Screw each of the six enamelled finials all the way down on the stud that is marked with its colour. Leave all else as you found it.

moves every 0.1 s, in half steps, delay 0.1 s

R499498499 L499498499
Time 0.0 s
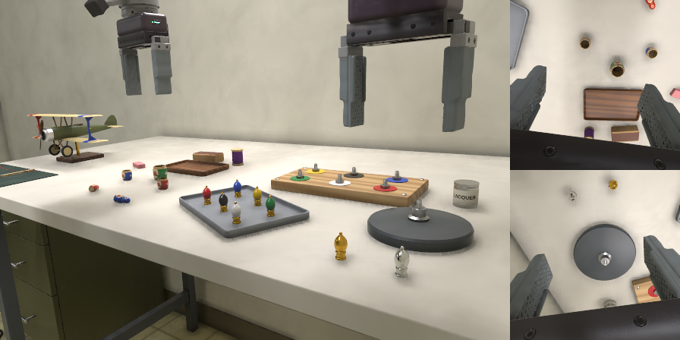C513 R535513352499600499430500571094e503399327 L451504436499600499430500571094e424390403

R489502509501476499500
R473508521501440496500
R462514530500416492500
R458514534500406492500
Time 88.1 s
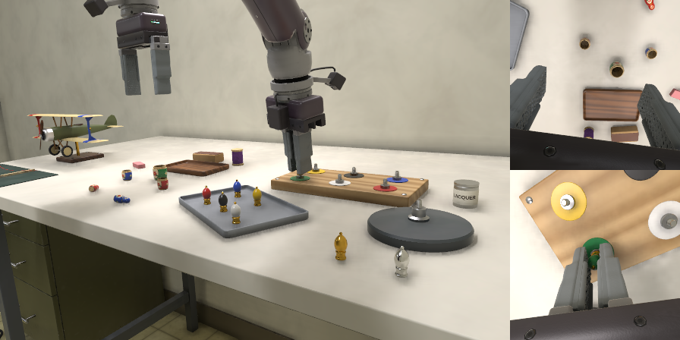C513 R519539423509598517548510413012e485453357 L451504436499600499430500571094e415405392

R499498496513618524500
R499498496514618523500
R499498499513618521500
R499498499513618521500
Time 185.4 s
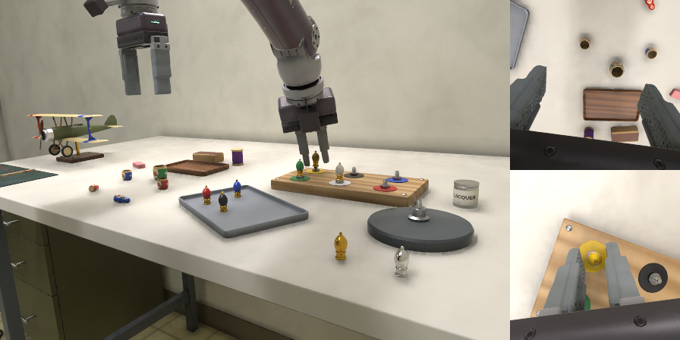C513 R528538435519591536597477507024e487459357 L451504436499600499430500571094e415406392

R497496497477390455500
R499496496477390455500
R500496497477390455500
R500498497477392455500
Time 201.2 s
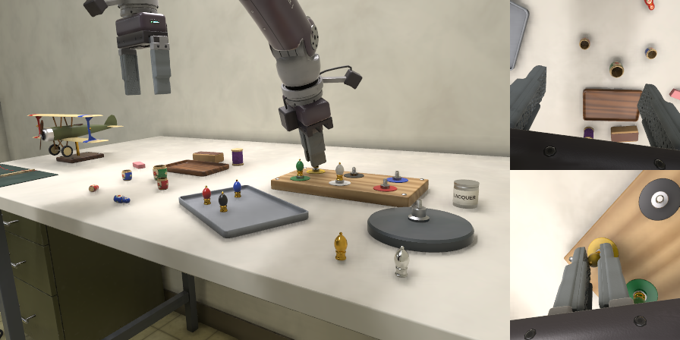C513 R527538435519592535507534406013e487460357 L451504436499600499430500571094e415406392

R499500499526610545500
R499500499524610544500
R499500499524610544500
R499502499524610544500
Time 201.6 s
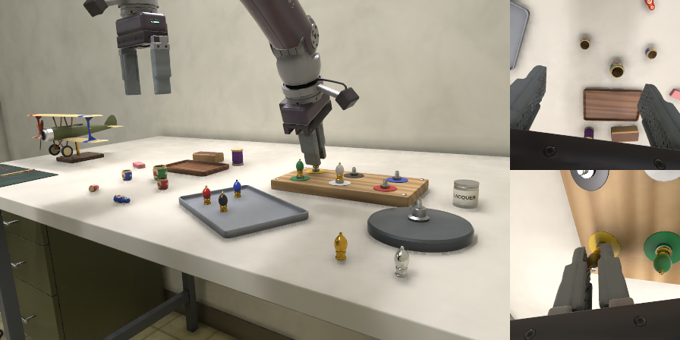C513 R527538435519592536428538442013e487460357 L451504436499600499430500571094e415406392

R499502499524610544500
R499502499523608545500
R499502499523608545500
R499500499523610545500
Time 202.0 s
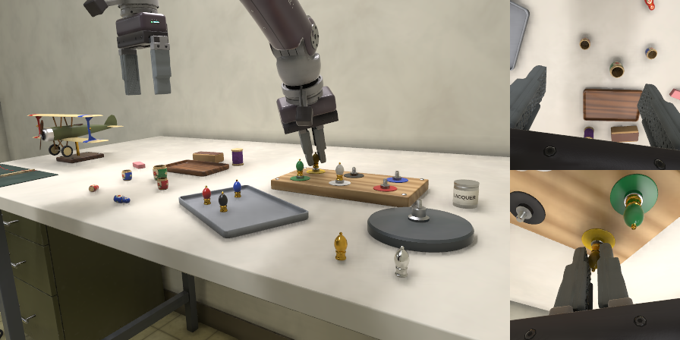C513 R527538435519592536402516511012e487460357 L451504436499600499430500571094e415406392

R499500499524610544500
R499498499524610544500
R500498497523608545500
R500498497524608547500
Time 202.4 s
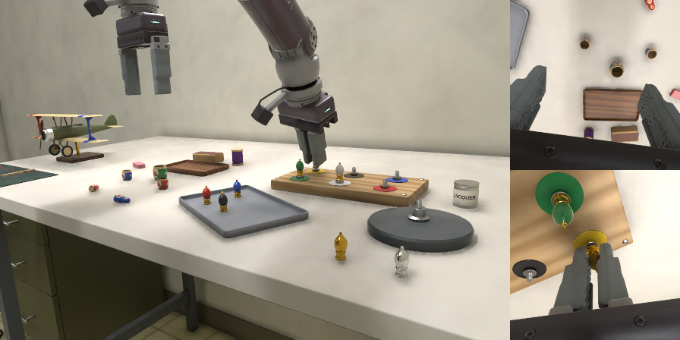C513 R527538435520592535443482580013e486460357 L451504436499600499430500571094e415406392

R500498497526610545500
R500498497526610545500
R500500497526610545500
R500500497524610544500
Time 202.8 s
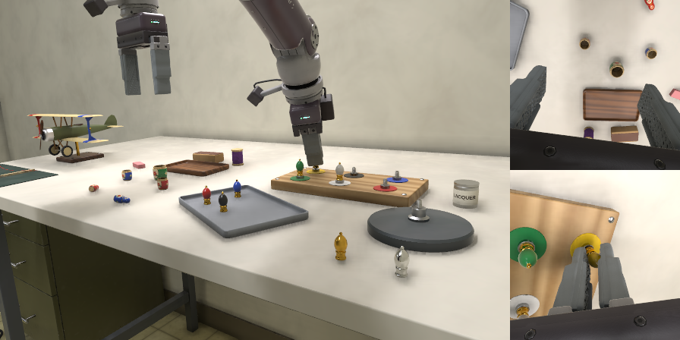C513 R527538435518592535537460584013e487460357 L451504436499600499430500571094e415406392

R500500497524610544500
R500502497524610544500
R500502497524610544500
R500502497523608542500
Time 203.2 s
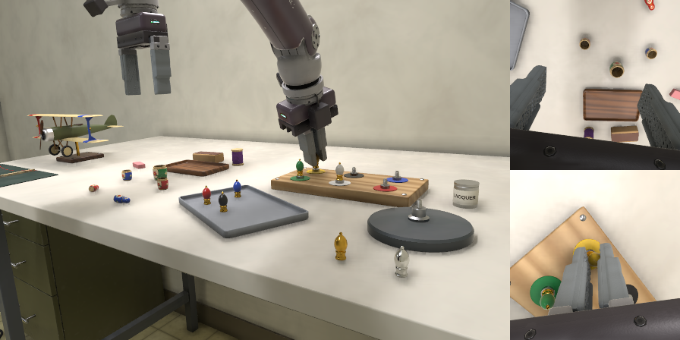C513 R527538435518591536591470530013e487460357 L451504436499600499430500571094e415406392

R500502497521600541500
R499500499513560524500
R499500499501508504512
R499500499490452482500
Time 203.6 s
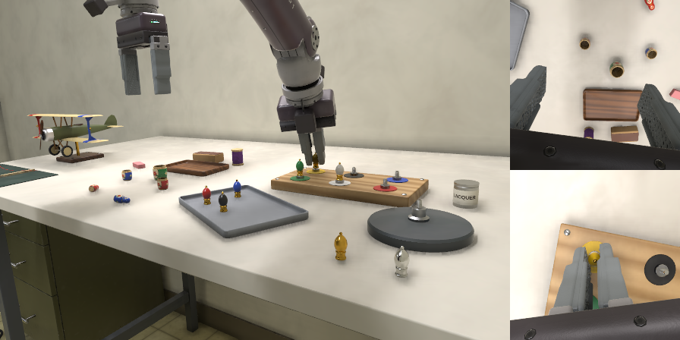C513 R527538435519591536596491473018e487460357 L451504436499600499430500571094e415406392

R500498497483412463500
R499496496479394456500
R499496496477390455500
R500498497477390455500
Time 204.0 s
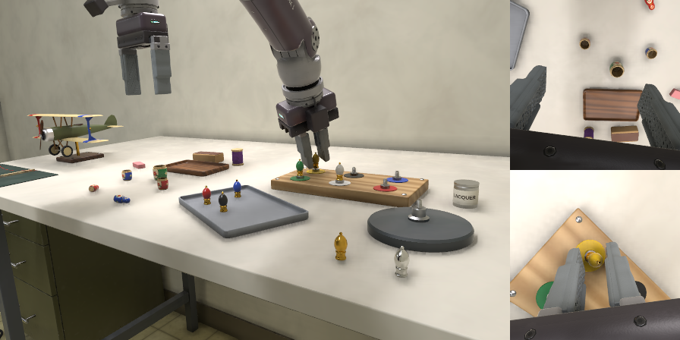C513 R527538435519591536587467538024e487460357 L451504436499600499430500571094e415406392

R500498497479390456500
R497498497479390456500
R499498496477392455500
R499498496477392455500
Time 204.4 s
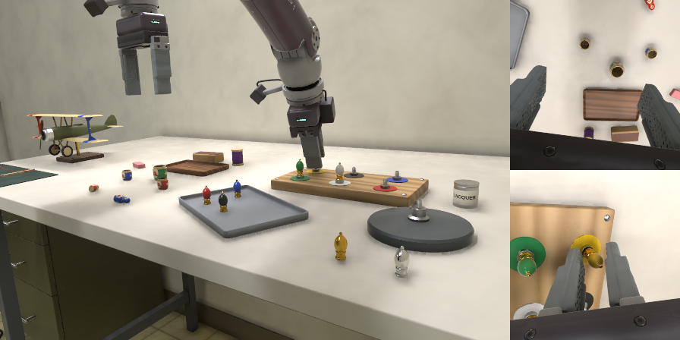C513 R527539435519591536518461590024e487460357 L451504436499600499430500571094e415406392

R500496497477390455500
R500496497477390455500
R500498497476390456500
R497498497476392456500
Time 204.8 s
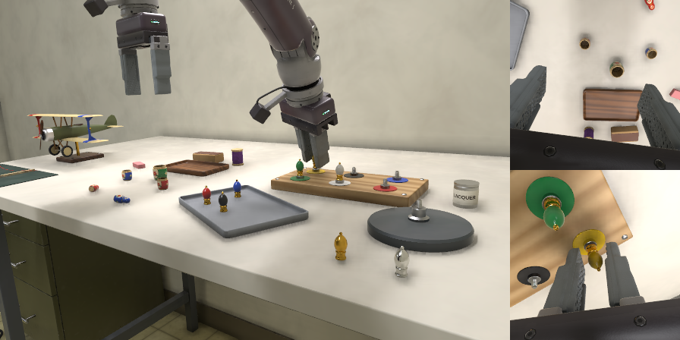C513 R528538435519591536427488568024e487461357 L451504436499600499430500571094e415406392

R499498496477392455500
R500496497479390456500
R499498496479390456500
R499498496477390455500
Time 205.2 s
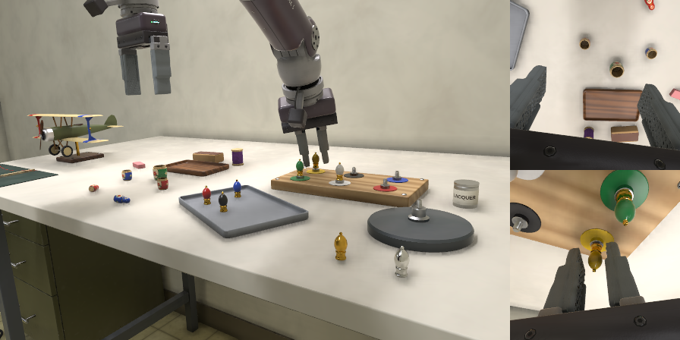C513 R528538435519591536403523492024e487460357 L451504436499600499430500571094e415406392

R499498499477392455500
R499498499477392455500
R499498496477390455500
R500498497479390456500
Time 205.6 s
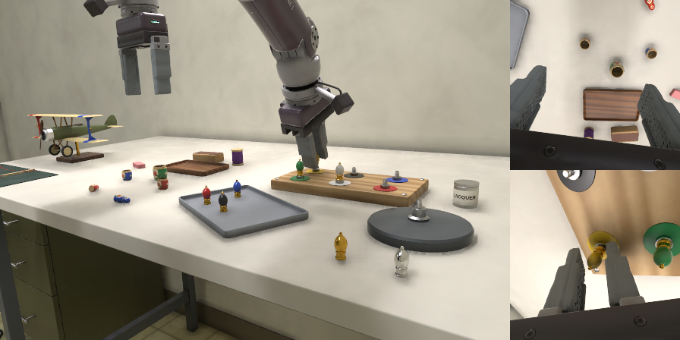C513 R527538435519591536452540422024e487460357 L451504436499600499430500571094e415406392

R500498497479390456500
R500498497479392456500
R499498496477392455500
R499498496477390455500
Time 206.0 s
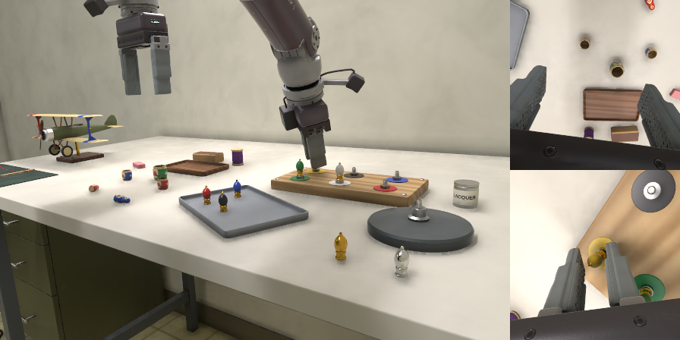C513 R528538435519592536537527411024e487460357 L451504436499600499430500571094e415406392

R499496499480398458500
R500498497489436475500
R499498496497476492500
hold
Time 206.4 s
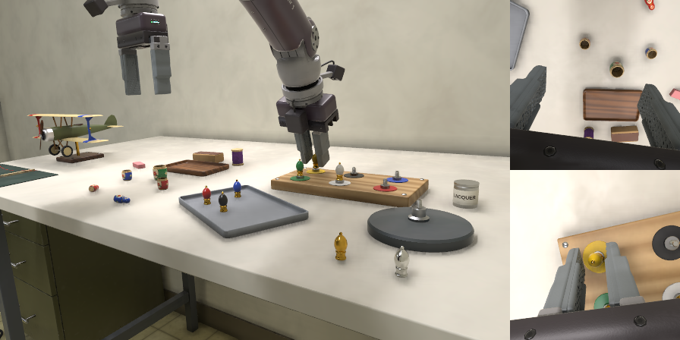C513 R527539435519591536579508439024e487460357 L451504436499600499430500571094e415406392

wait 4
R499496499
hold
hold
hold
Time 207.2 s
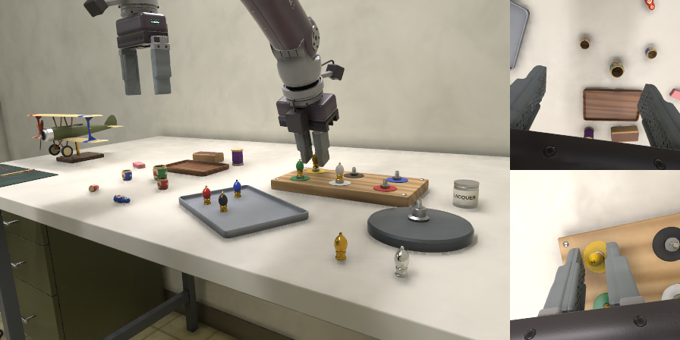C513 R527538435519591537579509439024e487460357 L451504436499600499430500571094e415406392

R500498497501506501476
R500498497503516506500
R499498496510552521500
R499498496517588537500
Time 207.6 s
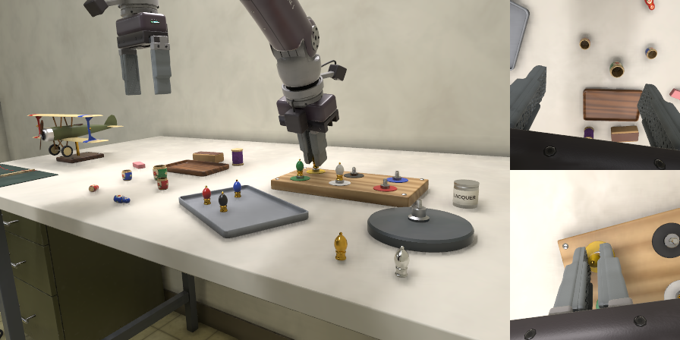C513 R528538435519591536565516426012e487460357 L451504436499600499430500571094e415406392

R499498496521606544500
R499498496523610545500
R497498497526610545500
R499500499526610545500
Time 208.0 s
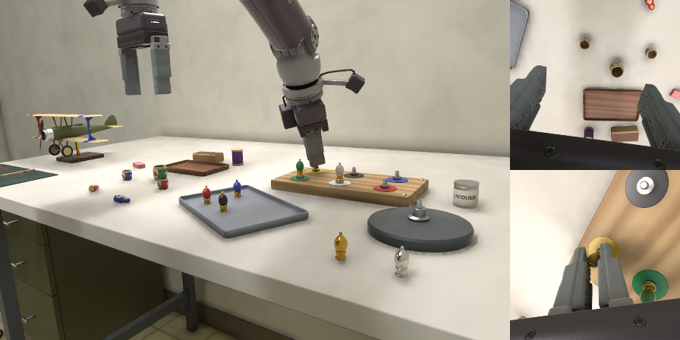C513 R528538435519592535496536407013e487460357 L451504436499600499430500571094e415406392

R499500499526610545500
R499500499523610545500
R499500499523610545500
R499500499524608544500
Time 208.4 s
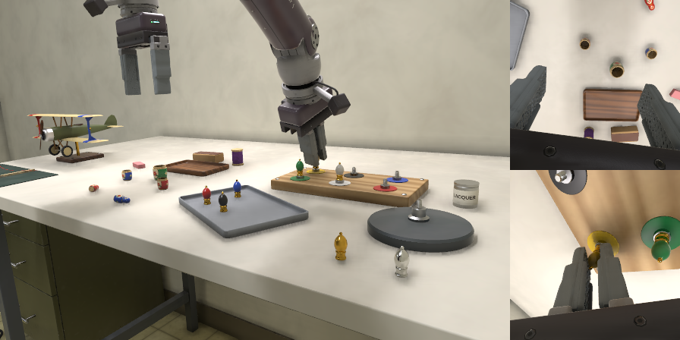C513 R527538435519592535414533460013e487460357 L451504436499600499430500571094e415406392

R499500499524608544500
R499500499523610545500
R499500499523610545500
R499498499524610544500
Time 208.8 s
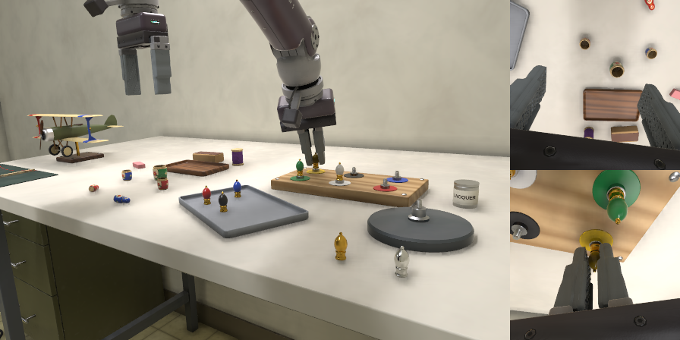C513 R527538435519592535406507532012e487460357 L451504436499600499430500571094e415406392

R499498499524608544500
R500498497523608545500
R500498497524608547500
R500498497526610545500
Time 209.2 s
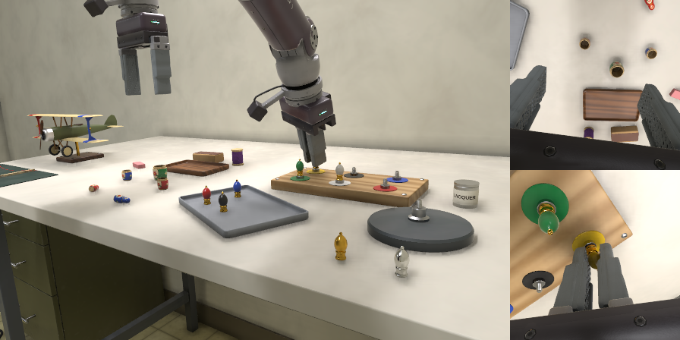C513 R527538435519592535472471591013e487460357 L451504436499600499430500571094e415406392

R500498497526610545500
R500500497524610544500
R500500497524610544500
R500500497524610544500
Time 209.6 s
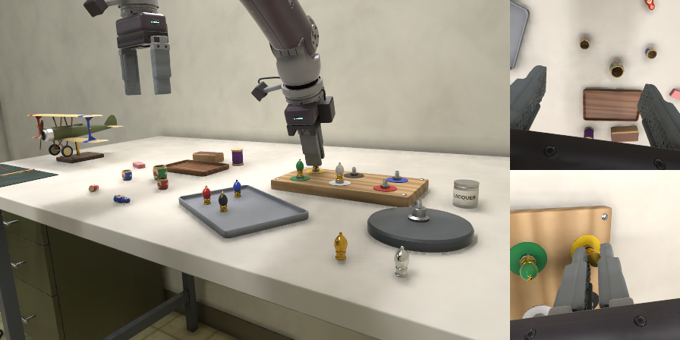C513 R527538435519592535556460572013e487460357 L451504436499600499430500571094e415406392

R500500497524610544500
R500500497524608544500
R500500497524608544500
R500500497521602541500
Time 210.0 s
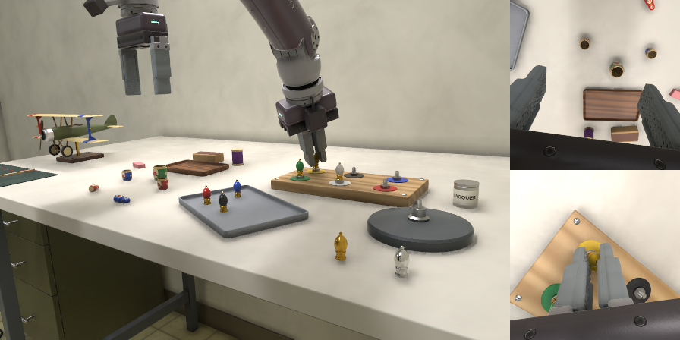C513 R527538435519591536597477509012e487460357 L451504436499600499430500571094e415406392

R500500497511560525500
R500498497501508504512
R500498497491452480500
R499498499483412463500
